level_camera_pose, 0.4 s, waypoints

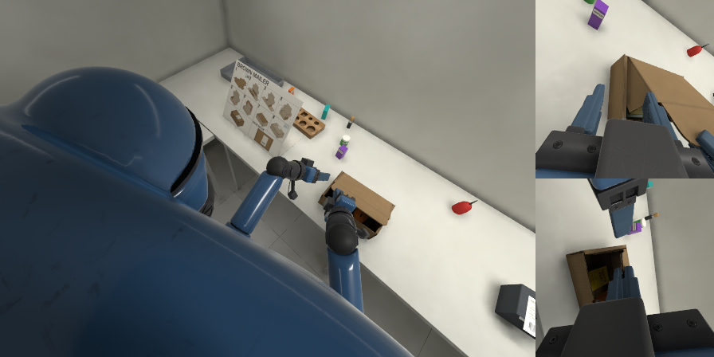R 241 636 305, 26 54 80, 38 -82 42, 2. L 199 677 410, 75 60 28, 60 -42 -68, 55. Base. Camera 841, 0 87 50, 100 0 0
R560659326526554580538418542002 L550669353575560528560458432055 B500500500

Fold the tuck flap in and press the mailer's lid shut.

R560659327526554580538418543003 L564669366575562478521446418076
